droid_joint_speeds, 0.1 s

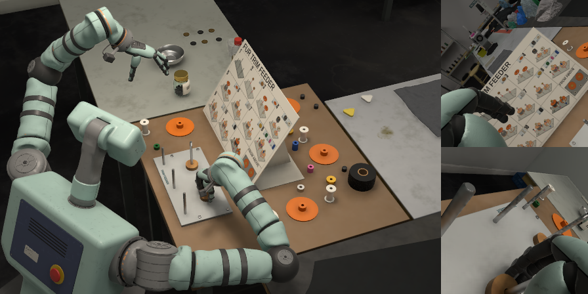R joints 83 65 -39 123 111 -84 28, 513 -89 24, -1 0 -100, 34 94 0, 31, tips 12 16 104, 18 60 105, 3 60 105. L joints 130 69 -41 97 140 -120 70, 540 135 327, 5 -4 -100, -80 59 -6, 81, tips 13 10 103, 18 -89 104, 3 -89 105. Torso joints 42. Base. Camera -470 -958 1428, 56 47 -68, 64 -77 0

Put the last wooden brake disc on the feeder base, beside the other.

[0.02, -0.03, -0.01, -0.04, 0.04, -0.02, -0.05, 0.79, 0.000, -0.067, 0.013, 0.002, 0.044, 0.010, -0.001, 0.016, 0.005, 0.00, 0.00, 0.00, 0.00, 0.00, 0.00, 0.00, 0.00, 0.000, 0.000, 0.000, 0.000, 0.000, 0.000, 0.000, 0.000, 0.000, 0.000, 0.000, 0.000, 0.00]
